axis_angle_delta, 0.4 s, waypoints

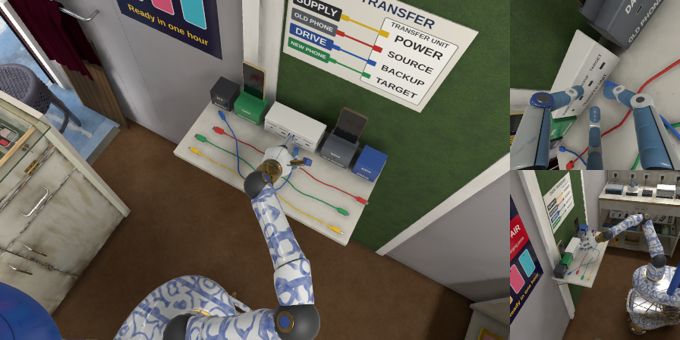R 654 4 57, 82 1 -58, -58 -1 -82, 33, tips 0 -28 147, 20 11 147, -20 11 147. Base. Camera 127 -157 1089, 37 19 -91, 48 -88 1

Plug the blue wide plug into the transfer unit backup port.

position: -0.4 0.0 0.0; rotation: -0.04 0.98 -0.18 0.7; gripper: 3.1; thumb: 0.0 0.4 0.0; index: 0.0 0.0 0.0; middle: 0.0 0.0 0.0
base: 0.0 0.0 0.0
